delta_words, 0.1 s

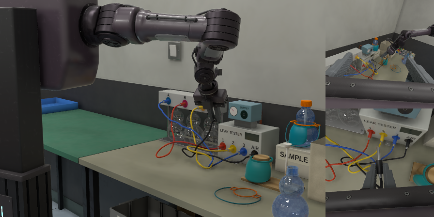R 191 320 1532, 25 85 46, 88 -1 -47, 12. L -280 44 1778, 95 7 -32, -30 -13 -94, 110. Base. Camera 522, 0 18 98, 100 0 0

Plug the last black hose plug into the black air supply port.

R right 30 up 2 away 11 cw 9 close 12 L right 0 B500500500
